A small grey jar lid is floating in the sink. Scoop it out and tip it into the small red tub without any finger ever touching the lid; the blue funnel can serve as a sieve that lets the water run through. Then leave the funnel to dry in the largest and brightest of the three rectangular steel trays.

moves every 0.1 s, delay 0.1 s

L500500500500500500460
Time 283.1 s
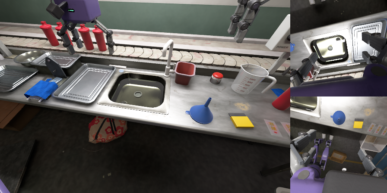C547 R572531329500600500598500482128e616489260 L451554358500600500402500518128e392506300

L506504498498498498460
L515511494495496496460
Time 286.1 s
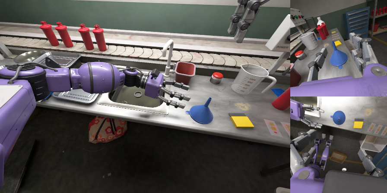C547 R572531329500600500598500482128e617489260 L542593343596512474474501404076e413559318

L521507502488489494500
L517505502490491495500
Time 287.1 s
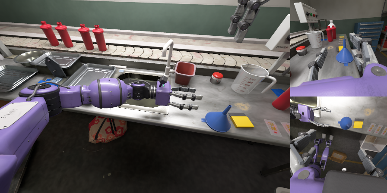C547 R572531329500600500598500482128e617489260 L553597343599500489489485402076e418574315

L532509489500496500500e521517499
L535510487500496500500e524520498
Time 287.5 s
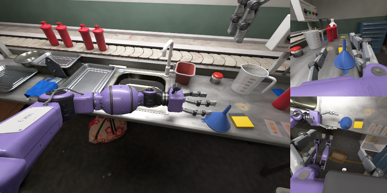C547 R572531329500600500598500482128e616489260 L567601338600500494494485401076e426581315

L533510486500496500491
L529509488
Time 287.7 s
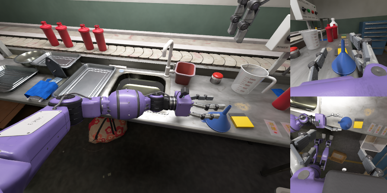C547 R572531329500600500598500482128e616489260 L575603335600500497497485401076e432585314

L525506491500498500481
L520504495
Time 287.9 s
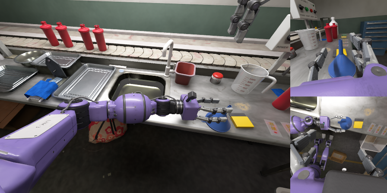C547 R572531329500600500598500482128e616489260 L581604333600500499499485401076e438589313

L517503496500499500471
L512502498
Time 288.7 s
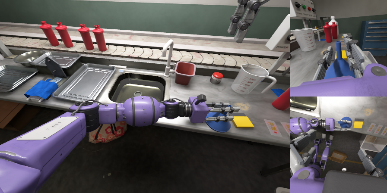C547 R572531329500600500598500482128e616489260 L589606331600500500500485401031e446592312

hold
hold
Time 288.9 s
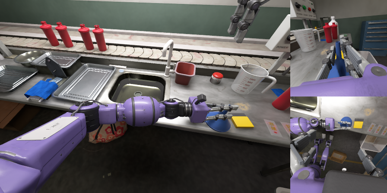C547 R572531329500600500598500482128e617489260 L589605331600500500500485401020e446592312

hold
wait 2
L499494501498498500500
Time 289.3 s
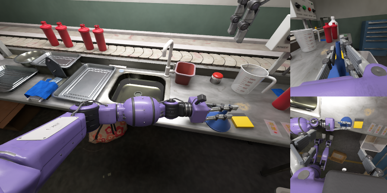C547 R572531329500600500598500482128e617489260 L589606331600500500500486401019e446592312

L497486504497496500500
L491478512495493501500
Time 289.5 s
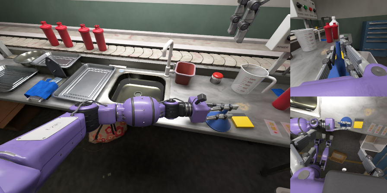C547 R572531329500600500598500482128e616489259 L588604332600500502502484401019e445592311

L484476520492489501500
L476480527489487501500
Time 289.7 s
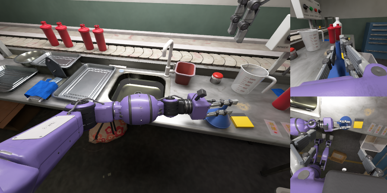C547 R572531329500600500598500482128e616489260 L586599335600501509509479403019e443591312

L469486532488486502500
L465491535488485502500
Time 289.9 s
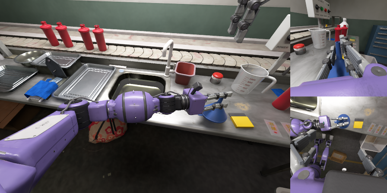C547 R572531329500600500598500482128e616489260 L580595341598504519519471406019e438590312

L463496535489485502500
L461500535489485502500e475503491
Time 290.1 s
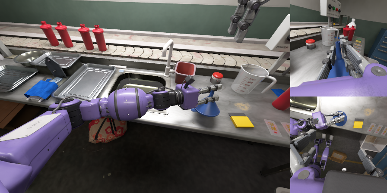C547 R572531329500600500598500482128e617489259 L572593349595508529530463412019e432588312

L459501536488485502500
L458503536488484502500
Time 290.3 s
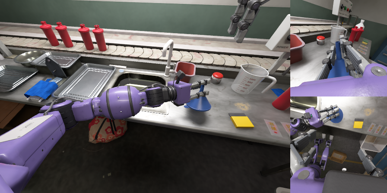C547 R572531329500600500598500482128e616489260 L563594356591512539540456420019e427588310

L458503535489484502500
L457503534489485502500
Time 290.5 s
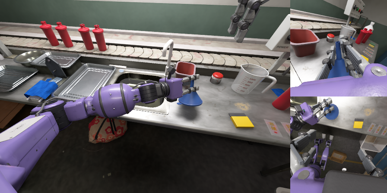C547 R572531329500600500598500482128e616489259 L553594364586517548550450429019e421587309

L457503533488485502500
L456503532489484502500
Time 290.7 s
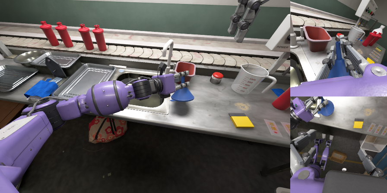C547 R572531329500600500598500482128e616489260 L544594372580523556558445440019e417586308

L456502531489484502500e485492497
L457502530489485502500e487490498
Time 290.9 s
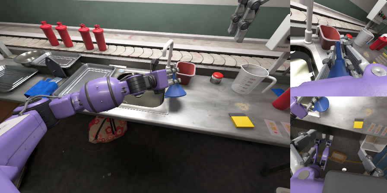C547 R572531329500600500598500482128e616489259 L534595378572529563565441452019e413583307

L457502528489484502500
L457502526489484502500
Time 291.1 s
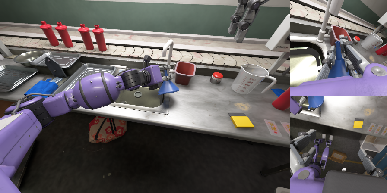C547 R572531329500600500598500482128e617489260 L524596385564535568571438465019e409581307

L458503524489484502500
L458502523489484502500
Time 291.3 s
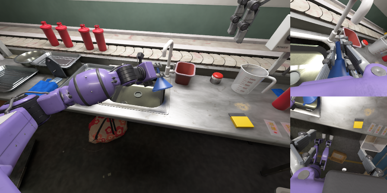C547 R572531329500600500598500482128e617489260 L515596390556542572575437479019e407579307

L459503520489484502500
L460502519489484502500
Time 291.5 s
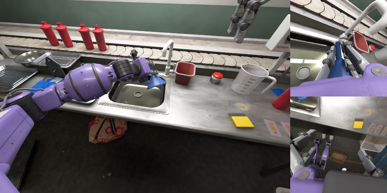C547 R572531329500600500598500482128e617489260 L506597395546549574577437494019e405576307

L461503517489484502500
L461503515489484502500
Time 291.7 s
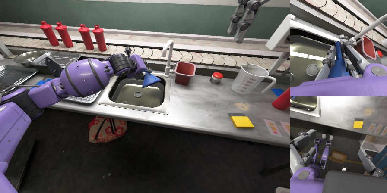C547 R572531329500600500598500482128e617489260 L497598399537556574578437509019e404573307

L462503513489484502500
L463503512489484501500
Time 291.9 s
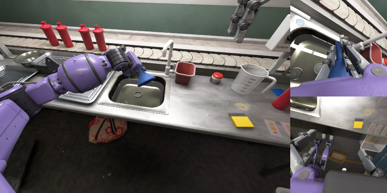C547 R572531329500600500598500482128e617489260 L488598402527562573576440523019e403571308

L463504511489484501500
L464504509490484502500
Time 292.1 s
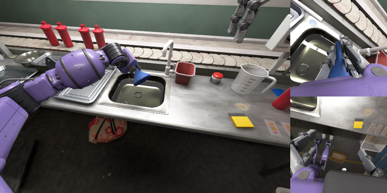C547 R572531329500600500598500482128e616489260 L480599405518568571573443537019e403569309

L465504507490484502500
L466503506490483501500
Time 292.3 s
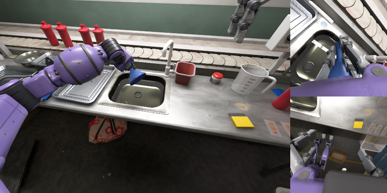C547 R572531329500600500598500482128e617489260 L472600406509574567568447550019e403567310

L468504505490484501500
L473503504491487501500
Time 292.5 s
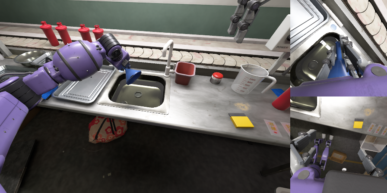C547 R572531329500600500598500482128e616489260 L465601407500579561561451562019e404565311

L479502502493489501500
L489501501496494501500
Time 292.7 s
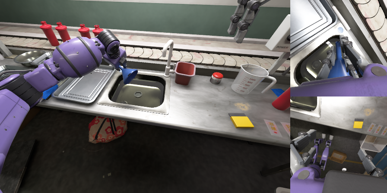C547 R572531329500600500598500482128e617489260 L459602408495583556556456571019e405564312

L497500500
hold
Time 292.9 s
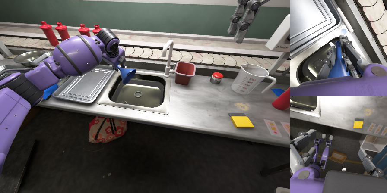C547 R572531329500600500598500482128e617489260 L457602408492584554553458573019e406563313

hold
L501510499
L503521498
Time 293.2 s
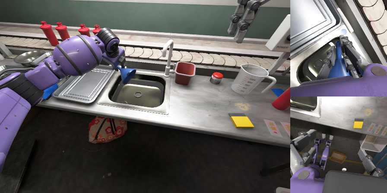C547 R572531329500600500598500482128e616489260 L457602408492584554554458573019e406563313

L504528498
L504528498
